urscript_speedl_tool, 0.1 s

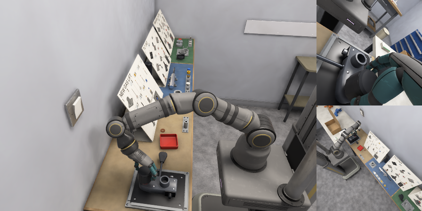R -42 709 516, 1 100 -2, 85 -1 -52, 60, tips 13 3 104, 20 75 105, 5 75 105. Base. Camera 807, 1 61 80, 100 -1 0

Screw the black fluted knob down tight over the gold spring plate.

speedl(in_tool([-0.003, 0.000, -0.002, 0.00, 0.00, 0.03]), a=5)
rq_move(71)
set_thumb([0.001, 0.028, 0.000])
set_index([0.001, -0.019, 0.000])
set_middle([0.000, -0.021, 0.000])
set_base([0.000, 0.000, 0.00])
